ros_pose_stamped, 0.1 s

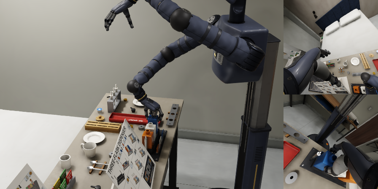R 422 -154 126, 0 0 -100, -93 37 0, 46, tips 15 16 124, 24 77 126, 7 77 126, -10 43 56, -22 42 51. L 590 -110 677, 0 0 -100, -100 0 0, 96, tips 15 12 123, 21 -106 124, 4 -106 125, -13 -107 122, -28 -104 102. Base. Camera 711 1638 1183, -11 -89 -45, -99 13 -2
right_pose: {position: {x: 0.4225, y: -0.1538, z: 0.1264}, orientation: {x: -0.563, y: 0.826, z: 0.002, w: 0.000}}
right_gripper: {position: 0.0465}
right_thumb: {thumb_x: 0.0153, thumb_y: 0.0158, thumb_z: 0.1245}
right_index: {index_x: 0.0240, index_y: 0.0770, index_z: 0.1256}
right_middle: {middle_x: 0.0065, middle_y: 0.0774, middle_z: 0.1255}
right_ring: {ring_x: -0.0100, ring_y: 0.0429, ring_z: 0.0560}
right_little: {little_x: -0.0216, little_y: 0.0415, little_z: 0.0512}
left_pose: {position: {x: 0.5899, y: -0.1098, z: 0.6768}, orientation: {x: -0.707, y: 0.707, z: 0.000, w: 0.000}}
left_gripper: {position: 0.0960}
left_thumb: {thumb_x: 0.0150, thumb_y: 0.0120, thumb_z: 0.1231}
left_index: {index_x: 0.0211, index_y: -0.1057, index_z: 0.1242}
left_middle: {middle_x: 0.0040, middle_y: -0.1062, middle_z: 0.1253}
left_ring: {ring_x: -0.0126, ring_y: -0.1069, ring_z: 0.1215}
left_little: {little_x: -0.0282, little_y: -0.1044, little_z: 0.1022}
base: {forward: 0.0000, left: 0.0000, turn_left: 0.000}

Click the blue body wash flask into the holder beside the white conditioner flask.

right_pose: {position: {x: 0.4227, y: -0.1538, z: 0.1134}, orientation: {x: -0.564, y: 0.826, z: 0.002, w: 0.001}}
right_gripper: {position: 0.0315}
right_thumb: {thumb_x: 0.0178, thumb_y: 0.0406, thumb_z: 0.1195}
right_index: {index_x: 0.0227, index_y: 0.0639, index_z: 0.1235}
right_middle: {middle_x: 0.0060, middle_y: 0.0672, middle_z: 0.1233}
right_ring: {ring_x: -0.0101, ring_y: 0.0432, ring_z: 0.0558}
right_little: {little_x: -0.0212, little_y: 0.0415, little_z: 0.0512}
left_pose: {position: {x: 0.5900, y: -0.1099, z: 0.6765}, orientation: {x: -0.707, y: 0.707, z: 0.000, w: 0.000}}
base: {forward: -0.0001, left: 0.0000, turn_left: 0.000}
